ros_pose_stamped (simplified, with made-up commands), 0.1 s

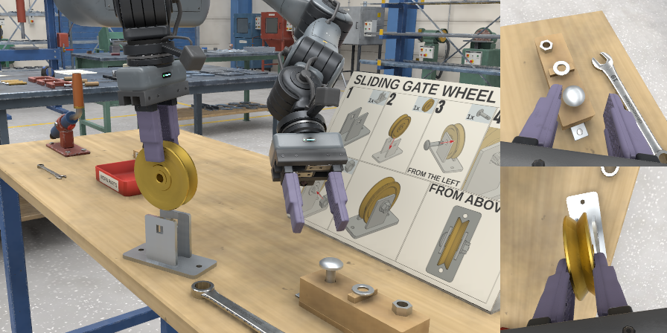R 484 -203 174, 4 9 -100, 38 -92 -7, 24. L 703 -97 112, 67 -36 -65, -47 -88 0, 46. Base. Camera 1181 -567 355, -77 58 -25, 60 80 1
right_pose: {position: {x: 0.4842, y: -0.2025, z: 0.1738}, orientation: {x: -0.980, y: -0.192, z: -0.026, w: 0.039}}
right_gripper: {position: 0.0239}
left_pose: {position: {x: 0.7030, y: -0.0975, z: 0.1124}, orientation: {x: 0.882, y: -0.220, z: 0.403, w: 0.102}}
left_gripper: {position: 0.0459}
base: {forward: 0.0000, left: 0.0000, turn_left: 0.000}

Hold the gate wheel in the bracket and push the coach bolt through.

right_pose: {position: {x: 0.4862, y: -0.1980, z: 0.1774}, orientation: {x: -0.981, y: -0.193, z: -0.032, w: 0.020}}
right_gripper: {position: 0.0000}
left_pose: {position: {x: 0.7133, y: -0.0955, z: 0.1093}, orientation: {x: 0.886, y: -0.204, z: 0.406, w: 0.095}}
base: {forward: -0.0003, left: 0.0000, turn_left: 0.000}
